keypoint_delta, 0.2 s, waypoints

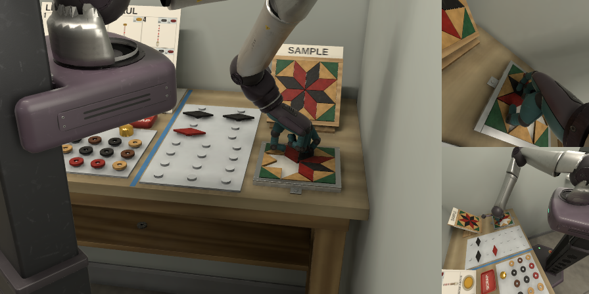R 170 601 1116, 0 100 0, 98 0 -20, 22, tips 17 21 107, 17 72 108, 6 44 69, -10 41 62, -22 40 55. Base. Camera 608, 0 46 89, 100 0 0

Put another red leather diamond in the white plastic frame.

R497501500496499502505499500t500499500i500500500m500500504r500500502l500500502 B500500500
